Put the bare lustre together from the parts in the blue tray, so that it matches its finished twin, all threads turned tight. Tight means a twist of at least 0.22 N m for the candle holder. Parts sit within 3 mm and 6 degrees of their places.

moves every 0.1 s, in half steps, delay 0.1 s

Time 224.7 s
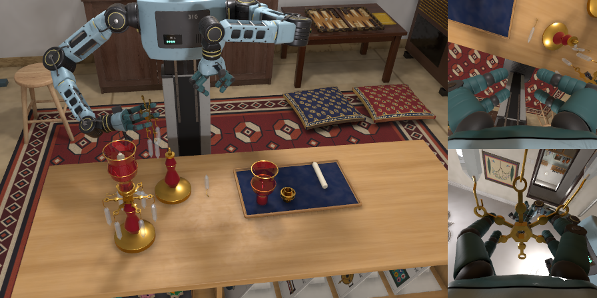C539 R437717558597475495511523597078t517451633i519545634m481543633r481454633e346700620 L490697562500600500410500457037t519526611i519473612m481473612r481527611e559657593

R500496502501500540500 L508512502500460502500t500498498r500498497
R500496502501500542500 L508512502500460500500i500501498m500501498r500499499
R500496502501500542500 L508510502500460500500t500499498i500502498m500501498r500497498
R500496502501500542500 L508510502500460500500t500499500i500501499m500501499r500499500
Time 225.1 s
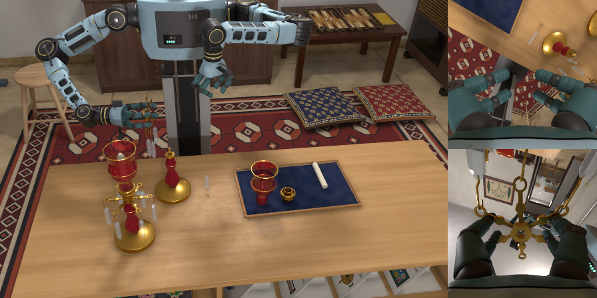C539 R437717558600496495506524597078t517451633i519545634m481543633r481454633e342691619 L491699562500600500421500438032t519524609i519476610m481475610r481524609e560657594

R500498502501500540500 L508512502500462500500t500500501
R500496502501500540500 L508512502500462500500t500500501
R502498500501500540500 L508512502500462500500r500501500
R502496498501500542500 L508512500500460500500e504490504
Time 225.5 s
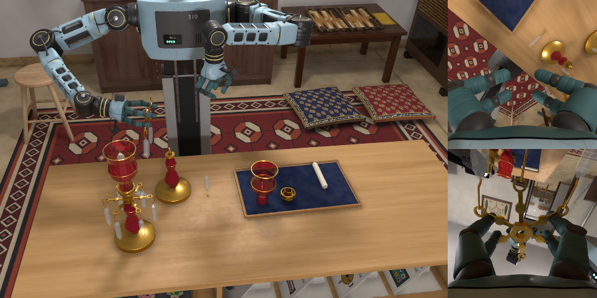C539 R437717558598519495500524597078t517451633i519545634m481543633r481454633e339683619 L492700562500600500437500423031t519523609i519477609m481476609r481523609e561658594

R504498496501500542500 L508512500500460500500e504490504
R504498494501500542500 L508512500500460500500
R506498494501502540500 L508512502498460500500
R506498492501502540500 L508512502498460500500
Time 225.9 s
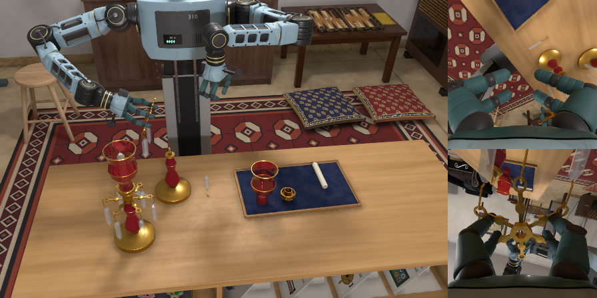C539 R437717558591541496494523597078t517451633i519545634m481543633r481454633e339679617 L493702562500600500455500411030t519523609i519477609m481476609r481524609e562657595

R508500492503504542500 L508512502500462500500
R508500488503508542500 L506512502500462500500
R510502486503510542500 L506512502500460500500
R511502484503514542500 L508512502500460500500
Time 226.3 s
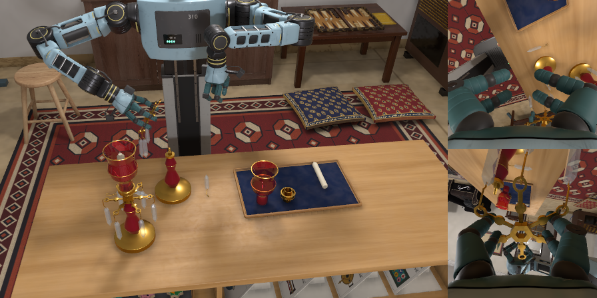C539 R438718556580560495491520598078t517451633i519545634m481543633r481454633e340679613 L494704562500600500475500403030t519523609i519477609m481476609r481524609e563658595

R511502484503516542500 L508512502500460500500
R513502484505518542500 L508512502500462500500
R513502482505520540500 L506510500500460500500
R515504480507524540500e544500431 L506510500500460500500
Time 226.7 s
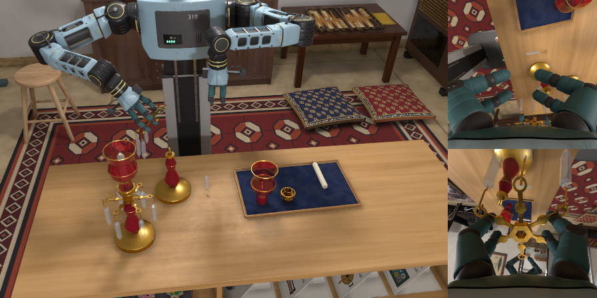C539 R439719553564577491494516598078t517451633i519545634m481543633r481454633e344680605 L495706561500600500497500400030t519523609i519477609m481476609r481524609e563658596

R515504478507528540500 L508512500500460500500
R515504478509530540500 L508512502500462500500
R517504477511532540500 L508512502500462500500
R517504477513532540500 L508512502500462500500
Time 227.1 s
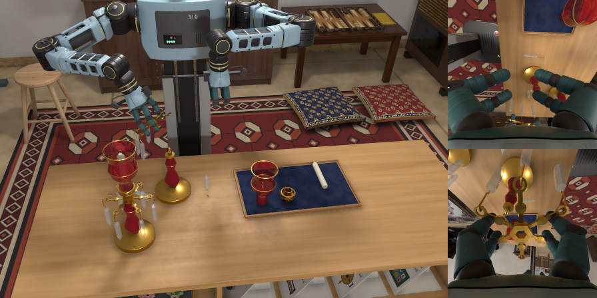C539 R441720550544589487505512599078t517451633i519545634m481543633r481454633e351681595 L496707561500600500519500402030t519523609i519477609m481476609r481524609e564659596

R517504477515534539500 L506512502500460500500
R517506477515534535500 L506512502500460500500
R517506479515534531500 L506512502500460500500
R515506478513534526500 L506512502500462500500
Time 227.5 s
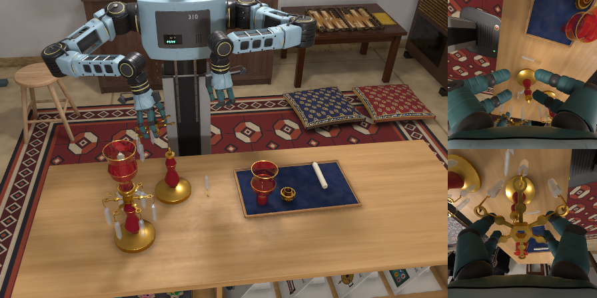C539 R443721545522597489521507598078t517451633i519545634m481543633r481454633e362680584 L497709561500600500540500408030t519523609i519477609m481476609r481524609e564659597

R515506478513534522500 L506510502500464500500
R515508476511536520500 L504508502498470500500
R515508476511536516500 L504506502498480500500
R513506478510536512500 L502504502
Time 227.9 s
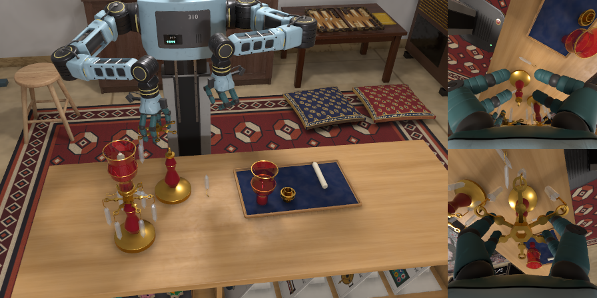C539 R445722542507600494538503592078t517451633i519545634m481543633r481454633e373679578 L498710561500600500558500418030t519523609i519477609m481476609r481524609e565660597

R513506480508534508500 L500502502500496500500
R511506482506534506500
R509506482504532504500
R509504484502532504500 L500502502
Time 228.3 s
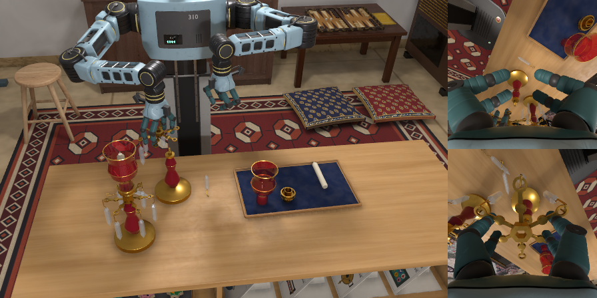C539 R447723538500600498555501583078t517451633i519545634m481543633r481454633e380679574 L498711561500600500561500421030t519523609i519477609m481476609r481524609e565660597

R506504486500530502500
R506504486500528500500
R506504488500524500500
R506504490500522500500
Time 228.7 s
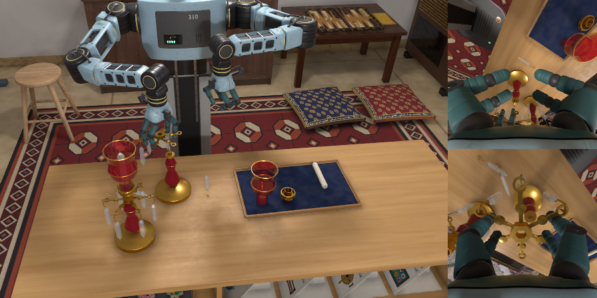C539 R448723535498600500569501573078t517451633i519545634m481543633r481454633e383679573 L498711561500600500561500421030t519523609i519477609m481476609r481524609e565660597

R504502492500518500500
R504502494500516500500
R504502496500512500500
R502502496500510500500
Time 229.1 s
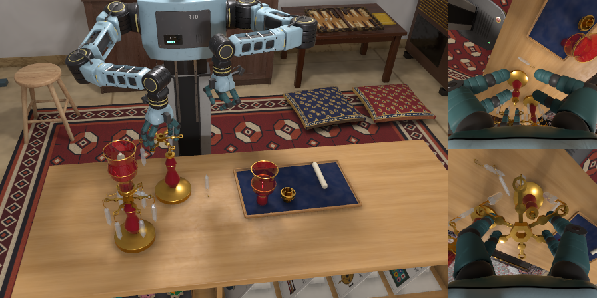C539 R449724533498600500576501565078t517451633i519545634m481543633r481454633e385679573 L498711561500600500561500421030t519523609i519477609m481476609r481524609e565660597

hold
R500500500498504500500
hold
R500500502500502500500
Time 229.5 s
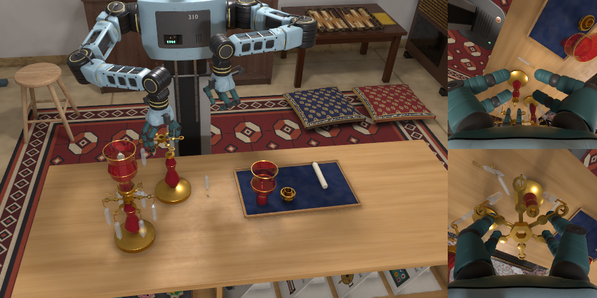C539 R449724532498600500579501561078t517451633i519545634m481543633r481454633e386680573 L498711561500600500561500421030t519523609i519477609m481476609r481524609e565660597

hold
hold
hold
hold
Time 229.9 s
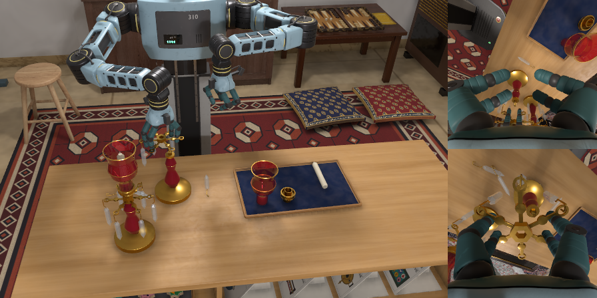C539 R449724532499600500580501561078t517451633i519545634m481543633r481454633e386680573 L498711561500600500561500421030t519523609i519477609m481476609r481524609e565660597

hold
R498498504
L498502504
hold
hold
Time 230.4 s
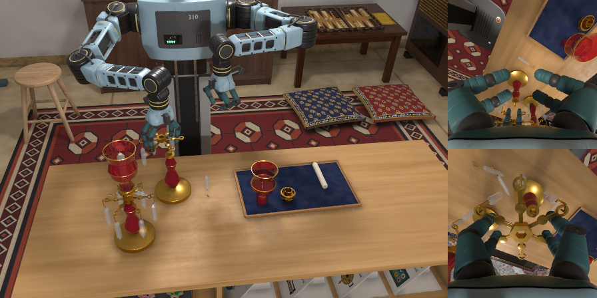C539 R449724533499600500580501561078t517451633i519545634m481543633r481454633e385680573 L498711561500600500561500421030t519523609i519477609m481476609r481524609e565660597

R498500502
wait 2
R502506506
R506512508
R512520512
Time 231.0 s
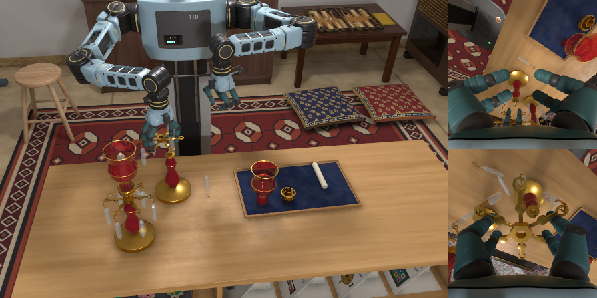C539 R449724533499600500580501561078t517451633i519545634m481543633r481454633e385680573 L498711561500600500561500421030t519523609i519477609m481476609r481524609e565660597

R515526517
R519532519
R519536521498502500500
R517536519
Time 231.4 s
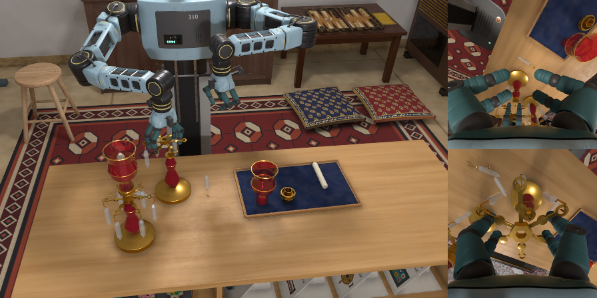C539 R452729535498600500580501560078t517451633i519545634m481543633r481454633e386681573 L498711561500600500561500421030t519523609i519477609m481476609r481524609e565660597

R513534516
R508528510
R504524506
hold
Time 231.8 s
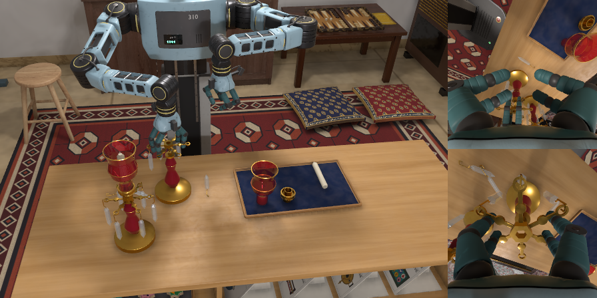C539 R454734537498600499580502560078t517451633i519545634m481543633r481454633e387684573 L498711561500600500561500421030t519523609i519477609m481476609r481524609e565660597

hold
R500502502
hold
hold
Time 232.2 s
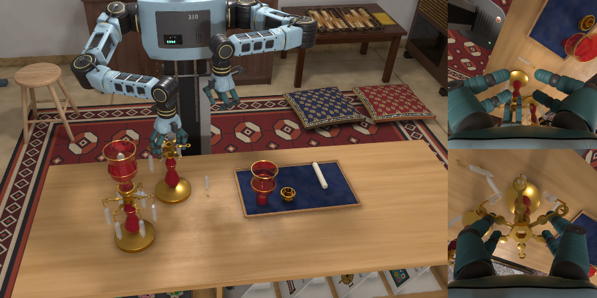C539 R454735537498600499580502560078t517451633i519545634m481543633r481454633e387685574 L498711561500600500561500421030t519523609i519477609m481476609r481524609e565660597

R500502502502500502500
R500508502
R500512502
R500514504
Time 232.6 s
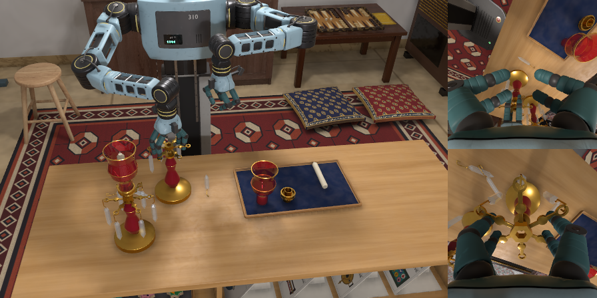C539 R454736537498600500580502560078t517451633i519545634m481543633r481454633e388685573 L498711561500600500561500421030t519523609i519477609m481476609r481524609e565660597

R500516504
R500516502
R500516502
R500516502
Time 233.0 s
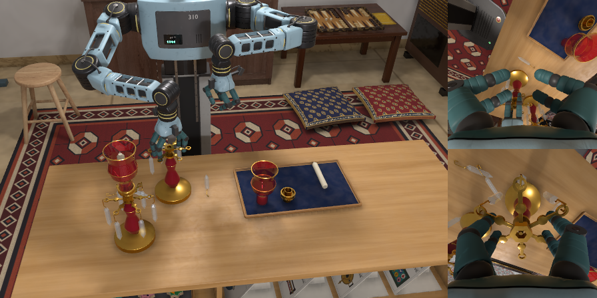C539 R454738537498600500580502560078t517451633i519545634m481543633r481454633e388686574 L498711561500600500561500421030t519523609i519477609m481476609r481524609e565660597

R498514502
R498514502
R498512502
R500512502
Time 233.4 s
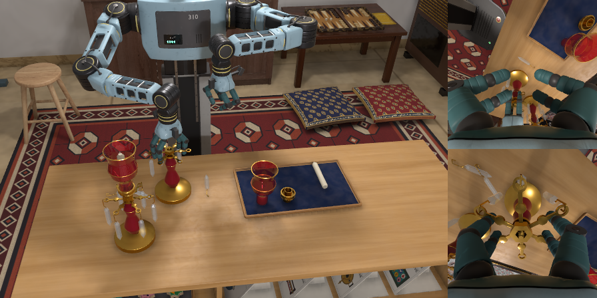C539 R454741537498600500580502560078t517451633i519545634m481543633r481454633e388687574 L498711561500600500561500421030t519523609i519477609m481476609r481524609e565660597

R500512502
R500510502
R500508502
R500508502
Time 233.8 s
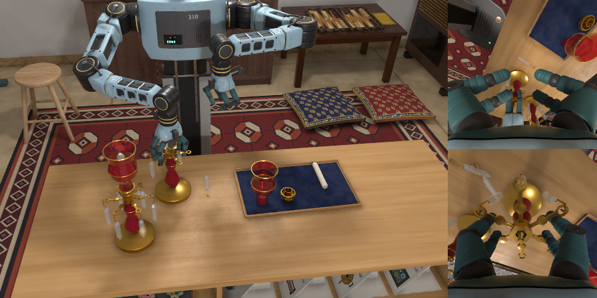C539 R454742537498600500580502560078t517451633i519545634m481543633r481454633e389687574 L498711561500600500561500421030t519523609i519477609m481476609r481524609e565660597

hold
hold
R500502502
hold
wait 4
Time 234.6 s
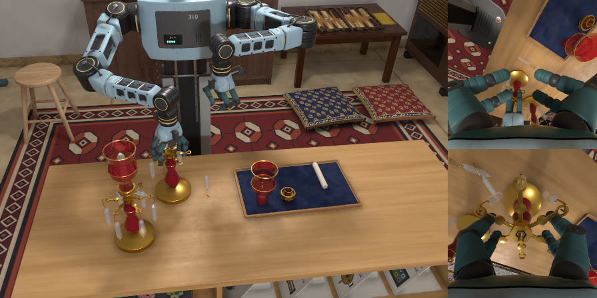C539 R454743537498600500580502560078t517451633i519545634m481543633r481454633e389688574 L498711561500600500561500421030t519523609i519477609m481476609r481524609e565660597

Ri500484500m500484499r500517500
R498502502t501504500i500492500m500492500r500509501
Rt501488498i500511499m500512499r500490499
Rt501476494i500527494m500528494r500475494
Rt501475493i500529492m500531492r500472492
Rt502478492i500530489m500530490r500473490
R506500508t502492496i500526488m500526488r500486494
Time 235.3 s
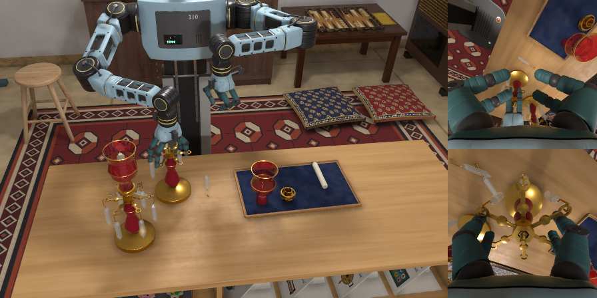C539 R453743536497600500580502560111t517431629i519558633m481558632r481436630e388687574 L498711561500600500561500421030t519523609i519477609m481476609r481524609e565660597

Rt501499499i500523487m500522488r500496498
Rt500503501i500518489m500518489r500502501
Rt500502501i500514490m500514491
hold
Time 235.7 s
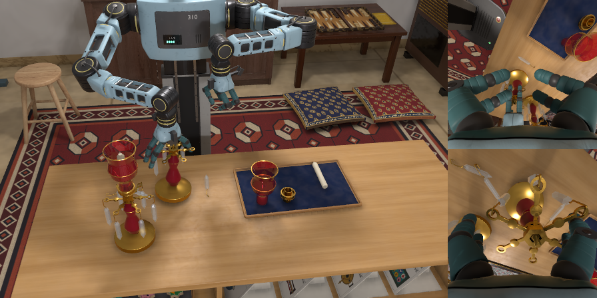C539 R453743536498600500580502559112t519424625i519578625m481578624r481423625e388687574 L498711561500600500561500421030t519523609i519477609m481476609r481524609e565660597

Ri500508494m500507495r500501500
Ri500506496m500504497
Ri500505497m500503498
Ri500504498m500501499
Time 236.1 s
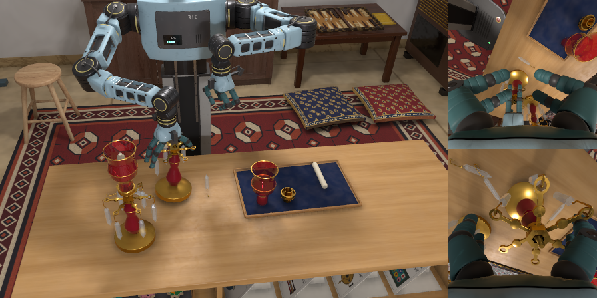C539 R453743536498600500580502559112t519425626i519581622m481582622r481425626e388687574 L498711561500600500561500421030t519523609i519477609m481476609r481524609e565660597

Ri500503498m500500499
Ri500503498m500500499
Ri500504498m500501499
Ri500505497m500502499
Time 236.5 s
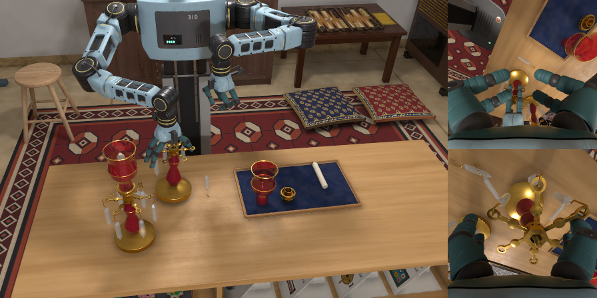C539 R453743536498600500580502559112t519425626i519577625m481577624r481425626e388687574 L498711561500600500561500421030t519523609i519477609m481476609r481524609e565660597

Ri500505497
Rm500503499
hold
hold
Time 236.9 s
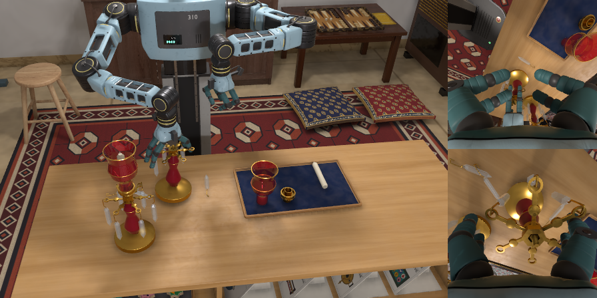C539 R453743536498600500580502559112t519425626i519574626m481574626r481425626e388687574 L498711561500600500561500421030t519523609i519477609m481476609r481524609e565660597

Ri500508496
hold
Ri500509495m500505497
Rm500506497
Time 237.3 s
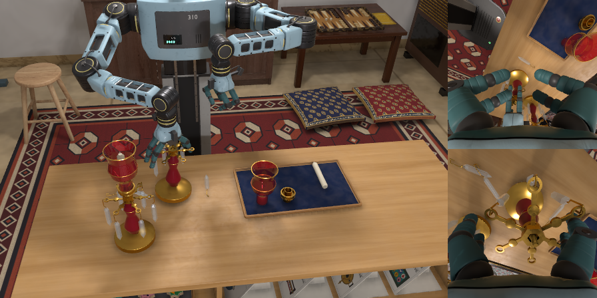C539 R453743536498600500580502559112t519425626i519573627m481574626r481425626e388687574 L498711561500600500561500421030t519523609i519477609m481476609r481524609e565660597

Ri500510494
hold
hold
Rm500505497
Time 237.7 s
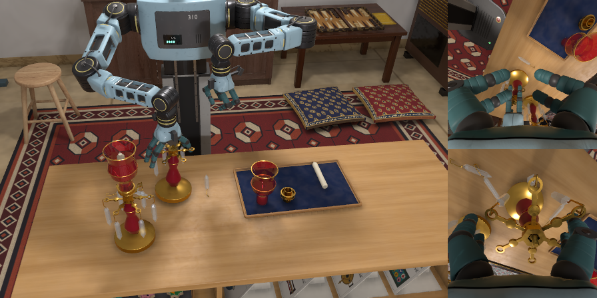C539 R453743536498600500580502559112t519425626i519574626m481575626r481425626e388687574 L498711561500600500561500421030t519523609i519477609m481476609r481524609e565660597

hold
Ri500510494
hold
hold
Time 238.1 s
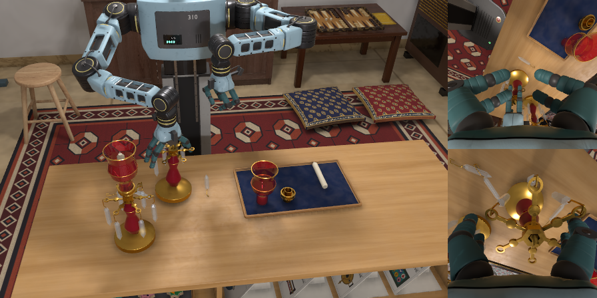C539 R453743536498600500580502560112t519425626i519575626m481575626r481425626e388687574 L498711561500600500561500421030t519523609i519477609m481476609r481524609e565660597

R504500506
R504502504
R502502504
R500504502i500510494
R498504502
R496504502m500504497
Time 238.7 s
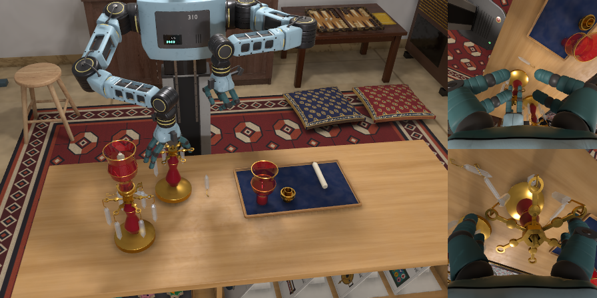C539 R453743536498600500580502560112t519425626i519575626m481575626r481425626e388688574 L498711561500600500561500421030t519523609i519477609m481476609r481524609e565660597

R496504502
R498504502
R498504502
R500502502
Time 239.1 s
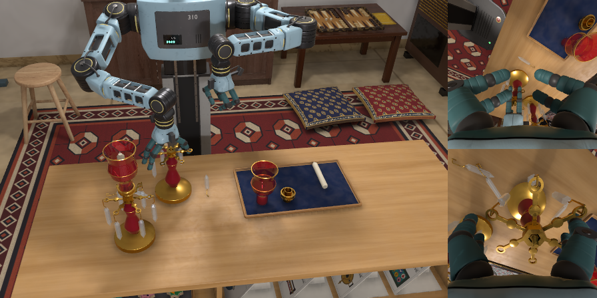C539 R452744535498600500580502560112t519425626i519575626m481575625r481425626e387688575 L498711561500600500561500421030t519523609i519477609m481476609r481524609e565660597

R500502504i500509494
R502502504
R502502506
Rm500504498
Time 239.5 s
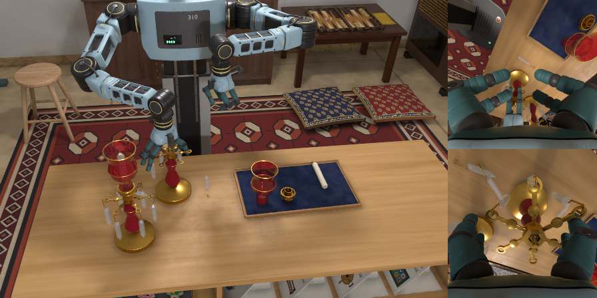C539 R451744534498600500580502559112t519425626i519575626m481575625r481425626e387688575 L498711561500600500561500421030t519523609i519477609m481476609r481524609e565660597

hold
R504500506m500503499
Ri500509494
Rm500502499
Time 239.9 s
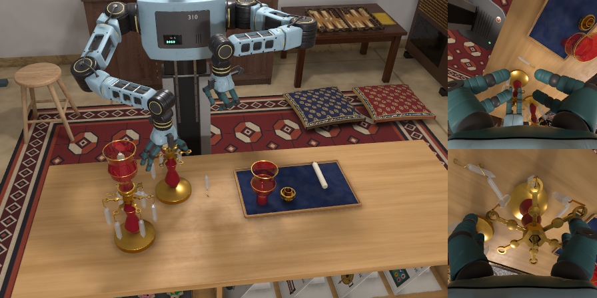C539 R450744534498600500581502559112t519425626i519575626m481576625r481425626e387688575 L498711561500600500561500421030t519523609i519477609m481476609r481524609e565660597

hold
Ri500502499
Ri500494504
Ri500492505m500501500
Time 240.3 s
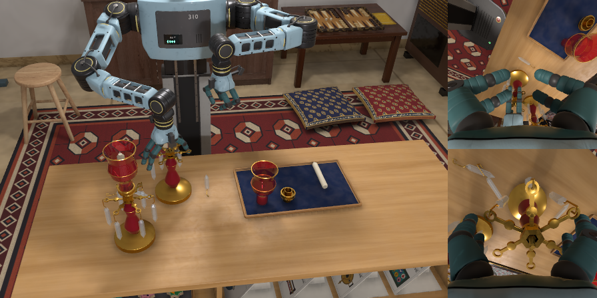C539 R451744535498600500580502560112t519425626i519584620m481577625r481425626e387688575 L498711561500600500561500421030t519523609i519477609m481476609r481524609e565660597

R498504500i500492505m500500501
R498504500i500493504m500499501
Ri500493504m500498501
R498502500i500493504m500497501
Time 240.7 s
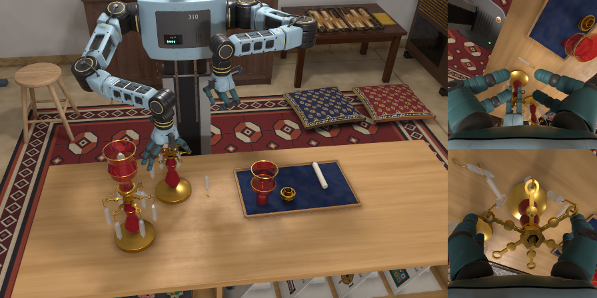C539 R451744535498600500580502560112t519425626i519579624m481578625r481425626e387688575 L498711561500600500561500421030t519523609i519477609m481476609r481524609e565660597

Ri500493504m500497501
Ri500493504m500497501
hold
Ri500493504m500498501
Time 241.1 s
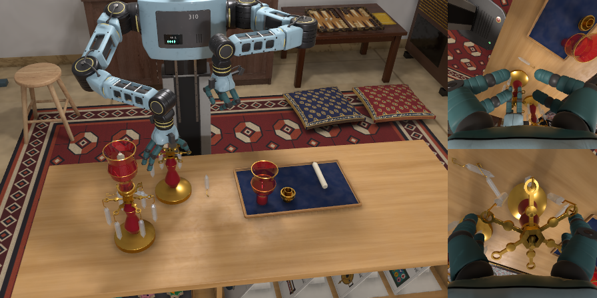C539 R451744535498600500580502560112t519425626i519577625m481576625r481425626e387688575 L498711561500600500561500421030t519523609i519477609m481476609r481524609e565660597

Ri500493504m500498501
R498502500i500492504
R500502502m500498501
R502502504
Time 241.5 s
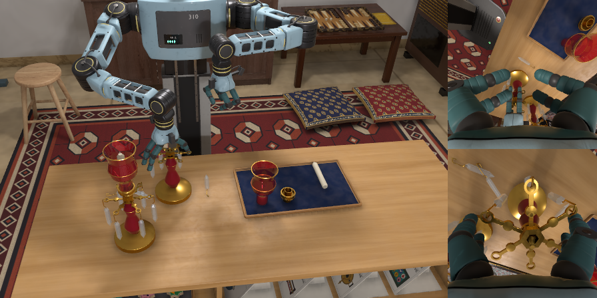C539 R451744535498600500580502560112t519425626i519576625m481575625r481425626e387688575 L498711561500600500561500421030t519523609i519477609m481476609r481524609e565660597

R504502506
R506502506i500493503
R506502506
R504502506
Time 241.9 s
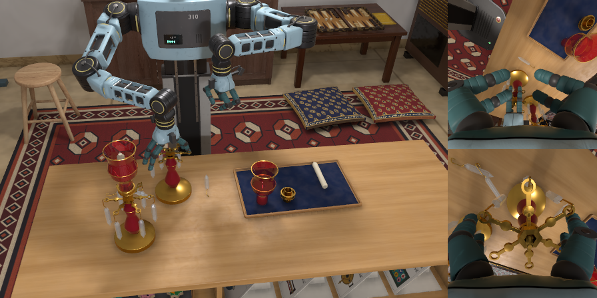C539 R452744535498600500580502560112t519425626i519573627m481574626r481425626e388688575 L498711561500600500561500421030t519523609i519477609m481476609r481524609e565660597

Ri500497501
Ri500499500
Ri500501500
Ri500501499
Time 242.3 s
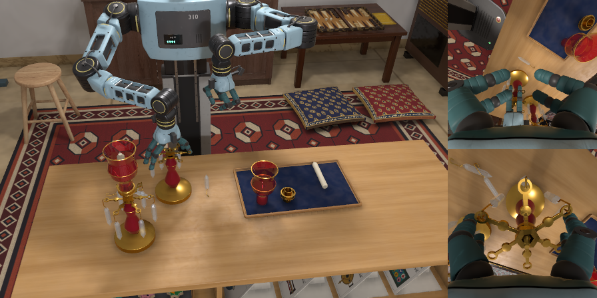C539 R453744536498600500580502560112t519425626i519570628m481574626r481425626e388688575 L498711561500600500561500421030t519523609i519477609m481476609r481524609e565660597

Ri500502499m500501500
Ri500502499
Ri500503499
R500502504
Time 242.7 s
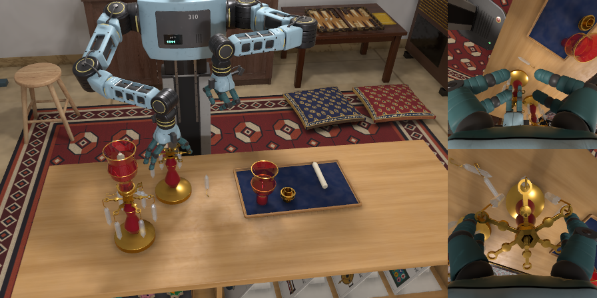C539 R453744536498600500580502560112t519425626i519572627m481575626r481425626e388688575 L498711561500600500561500421030t519523609i519477609m481476609r481524609e565660597

Ri500502499m500499500
hold
hold
hold
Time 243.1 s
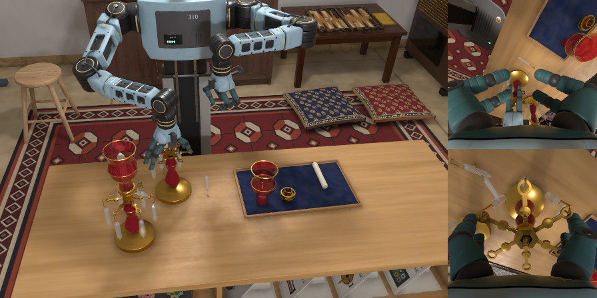C539 R453744536498600500580502560112t519425626i519575626m481575626r481425626e388688575 L498711561500600500561500421030t519523609i519477609m481476609r481524609e565660597

hold
hold
hold
hold
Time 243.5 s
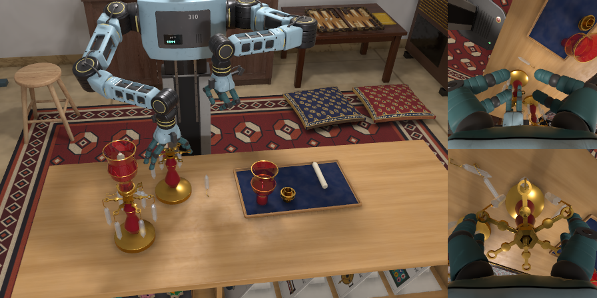C539 R453745536498600500580502560112t519425626i519575626m481575626r481425626e388688575 L498711561500600500561500421030t519523609i519477609m481476609r481524609e565660597

hold
R500480502
R500458502
R500428504500496498500
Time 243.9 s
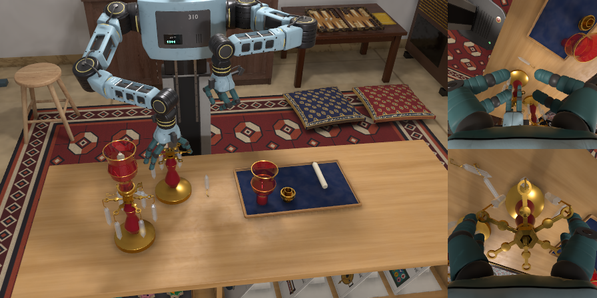C539 R453744536498600500580502560112t519425626i519575626m481575626r481425626e388688575 L498711561500600500561500421030t519523609i519477609m481476609r481524609e565660597

R500410504500492494500
R492404506500482486500
R482412505501472480500
R462426505499466474500m500501500
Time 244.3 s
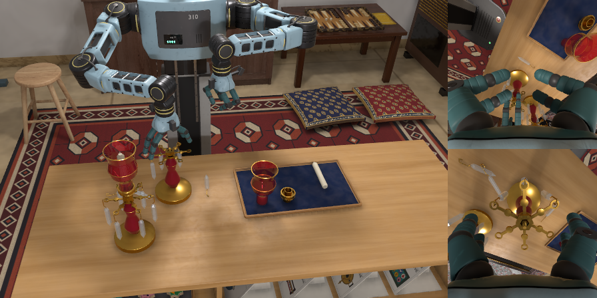C539 R453731536501600500578500563112t519425626i519575626m481574626r481425626e386683574 L498711561500600500561500421030t519523609i519477609m481476609r481524609e565660597

R446440504497462472500
R432456504495462470500
R422468503495462470500 L496502502
R416480503493462470500 L482506493
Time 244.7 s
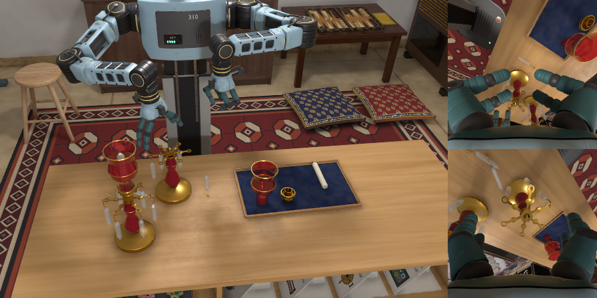C539 R446720537515599500563490577112t519425626i519575626m481575626r481425626e374681577 L498711561500600500561500421030t519523609i519477609m481476609r481524609e565660597

R414488503491462472500 L465512483
R412496503489462472500 L439516466
R412500503487464472500 L418516453
R410502503487464472500 L400514444
